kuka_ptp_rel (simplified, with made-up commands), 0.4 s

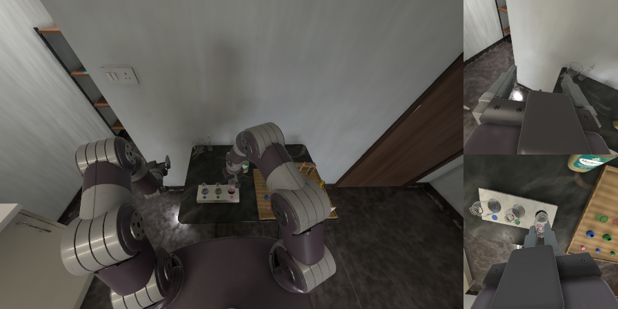R joints -18 33 30 90 0 18 0, 470 -52 171, 15 5 -99, 31 -95 0, 17. L joints 15 20 46 105 0 -61 0, 543 320 283, 90 24 -35, 26 -97 0, 94. Torso joints 765. Base. Head -6 49. Camera 20 -7 894, 66 -7 -75, -10 -100 0

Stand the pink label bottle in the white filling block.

R: PTP_REL {A1 0.23, A2 3.40, A3 1.03, A4 -1.87, A5 2.34, A6 -2.39, A7 -2.39}
R: GRIP(0.0)
L: PTP_REL {A1 0.02, A2 -0.05, A3 0.03, A4 0.06, A5 -0.02, A6 -0.05, A7 0.01}
